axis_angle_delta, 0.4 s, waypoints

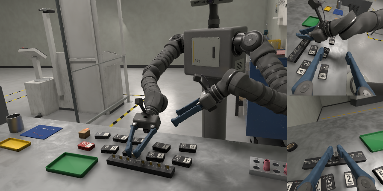R 799 171 67, 83 34 -43, 39 -92 1, 13. L 566 183 123, 41 -71 -58, -87 -50 0, 80. Camera 1209 731 475, -62 -73 -29, -74 67 -7

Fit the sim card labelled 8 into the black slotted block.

right position: 0.1 0.1 -1.5; rotation: 0.67 0.21 0.71 0.7; gripper: 0.7
left position: 0.0 0.0 0.0
